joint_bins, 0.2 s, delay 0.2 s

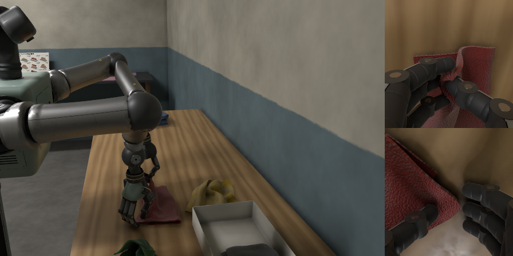R joints 99 12 -118 114 -62 -4 -28, 399 -23 18, 2 2 -100, -79 -61 -3, 26, tips 0 -21 143, 23 23 146, 0 23 146, -23 22 146. L joints 108 40 -120 122 -66 -3 -10, 451 190 72, 8 1 -100, 100 1 8, 2, tips 0 6 143, 23 -3 144, 0 -14 148, -23 -3 144. Torso joints 705. Base. Camera 377 -1132 674, 18 94 -29, 98 -19 0

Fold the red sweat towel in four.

128 127 128 127 128 129 128 12 128 129 128 128 126 128 128 127 128 128 126 128 128 128 128 128 128 128 128 0 128 128 128 128 128 128 128 128 128 128 128 128 128 128 128 128
